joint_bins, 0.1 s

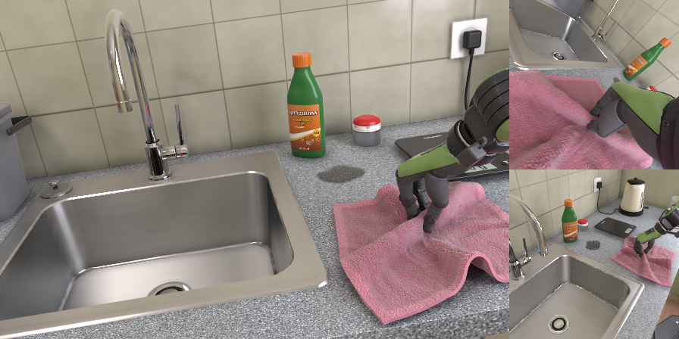R joints -34 41 119 -60 64, 312 -366 26, -1 -2 -100, 84 -54 0, 0, tips 15 37 125, 21 51 126, 5 51 125, -13 47 122. Torso joints 886. Camera 312 264 400, 35 -85 -40, -94 -33 -12

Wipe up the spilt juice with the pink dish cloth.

130 133 136 113 138 0 128 128 128 128 128 128 128 128 128 128 128 128 128
